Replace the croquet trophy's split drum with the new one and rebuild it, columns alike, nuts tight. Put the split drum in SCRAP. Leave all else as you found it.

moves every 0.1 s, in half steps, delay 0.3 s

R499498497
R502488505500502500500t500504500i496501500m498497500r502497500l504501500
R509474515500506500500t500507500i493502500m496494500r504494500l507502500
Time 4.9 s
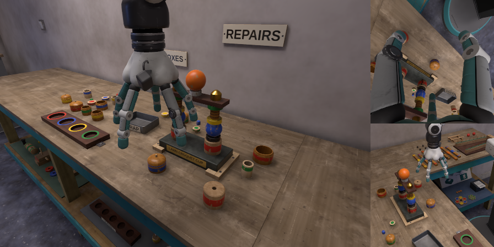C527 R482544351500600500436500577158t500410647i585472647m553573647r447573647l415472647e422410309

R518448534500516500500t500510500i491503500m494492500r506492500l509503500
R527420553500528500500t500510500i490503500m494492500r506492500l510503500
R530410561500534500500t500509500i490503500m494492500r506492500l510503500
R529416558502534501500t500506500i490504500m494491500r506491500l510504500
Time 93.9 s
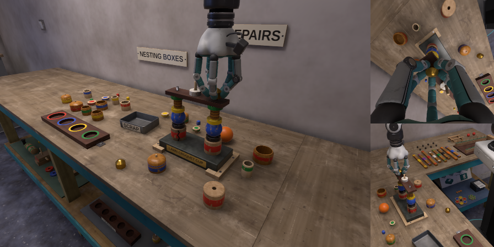C527 R518536380500600500415500553024t500479646i518494647m511516647r488516647l481493647e447418332

R499494497502422501500i486505492
R499496497501464498500
hold
hold
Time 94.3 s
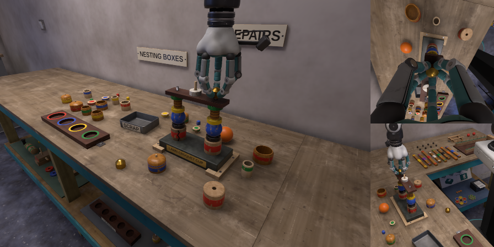C527 R519535380500600500403500477021t500481646i518494646m511515647r489515646l482494647e447417332

R500484496500504500500
R502472490500506500500
R510478467500514500500
R522494440500524500500
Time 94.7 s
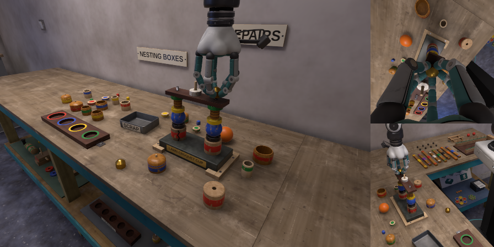C527 R518535380500600500408500461021t500482646i518495646m511515647r489515647l482494647e447417332

R533516412502538501500
R539534395500552500500i487505493m490486491r509486491l516504491
R539548388499564502500
R538556392500574500500
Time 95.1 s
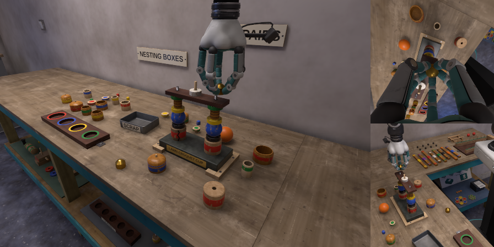C527 R521532373500600500404500471021t500482646i518495646m511515647r489515647l482494647e446416329

R536566396498582499500
R533576403498584499500
R530588415498580499500
R527596427498574499500
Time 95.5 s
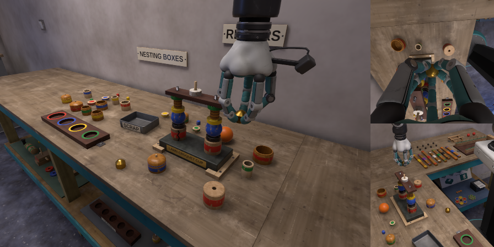C527 R530542351500600501402499518021t500481646i518495646m511515647r489515646l482494647e453418321

R518608447500566500500
R511614465501556498500
R503600482499540497500
R499580493499526497500
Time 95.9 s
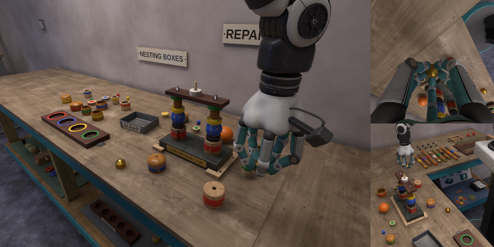C527 R537561332499600500429500571021t500481646i518495646m511515647r489515646l482494647e465427316

R498552499499512497500t500512494i488504494l516505491
R497530501500504500500
R499510502
hold
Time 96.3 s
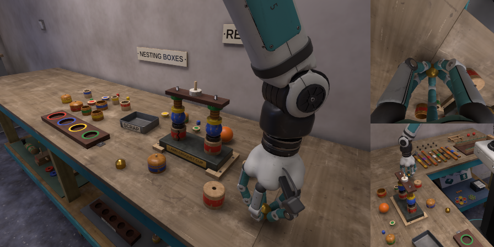C527 R539583327500600500456500590021t500481646i518495646m511515647r489515646l482494647e476440315

R498500499
hold
Rt500509495i491503495m492489493r507490494l512504493
Rt500503498i497501498m497496498r503497498l504501498
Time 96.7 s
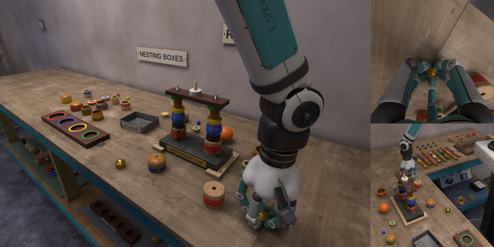C527 R539587327500600500457500590021t500481646i518495646m511515647r489515646l482494646e477443316

R498500499500498500500t500499500i501500500m500501500r499500500l499500500
Rr499500500
R498500499500500500500t500499500i501500500m500501500r499501500
Rm501501500l499500500
Rt500497500i503499500m502502500r499502500l497499500
Rt500493500i506498500m505506500r497505500l493498500
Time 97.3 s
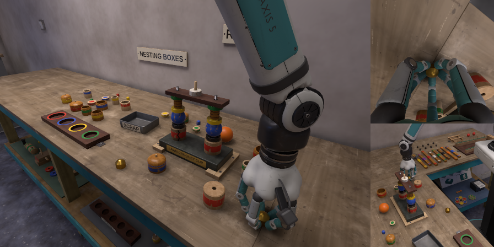C527 R539587327500600500457500590024t500480646i519494647m511517647r488516647l481493647e477443316

R498494499t500494500
R498476499m503503500l496499500
R497450501500502500500
R492412508500506500500
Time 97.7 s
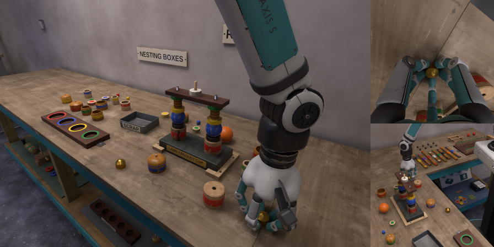C527 R539587327500600500457500590033t500475647i523493646m514520647r486519647l477492647e478444316

R487382520500510500500
R475376544500514500500
R463386567500516500500
R455398585500520500500
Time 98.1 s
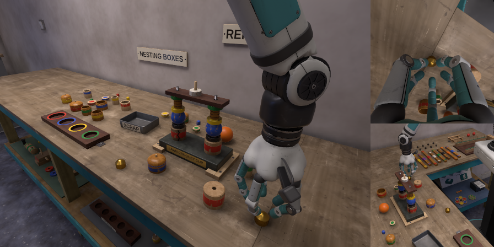C527 R538573328500600500460500592038t500473646i526492647m516522647r484521647l474492647e473436315

R451406594499524502500
R447416599501524503500m500500499
R445422603502524501500
R443428606502524501500
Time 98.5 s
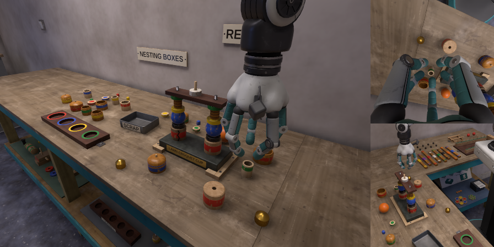C527 R530549344501600500473500596038t500473646i526492647m516522647r484521647l474492647e458421319

R443432608502524501500
R444440604502520501500
R450450596499514502500
R459466576499510502500
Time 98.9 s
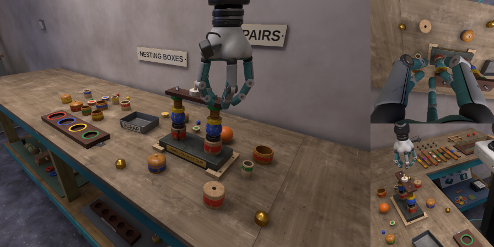C527 R518533366501600500491500600038t500473646i526492647m516522646r484521647l474492647e445414325

R469482556502506501500
R481496533502504501500
R490506518
R496508505
